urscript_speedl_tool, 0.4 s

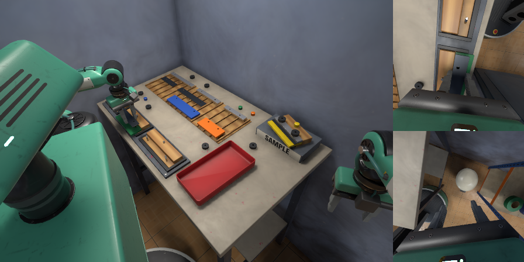R 311 532 261, 0 100 -1, 92 -1 -38, 61. L -329 586 727, 0 100 0, -78 0 -62, 31. Base. Camera 652, -6 68 73, 100 9 0

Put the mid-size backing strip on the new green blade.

speedl(in_tool([0.000, 0.000, 0.000, 0.00, 0.00, 0.00]), a=5) # right
rq_move(115) # right
speedl(in_tool([0.000, -0.001, 0.016, 0.00, 0.00, 0.00]), a=5) # left
rq_move(204) # left
set_base([0.000, 0.000, 0.000])
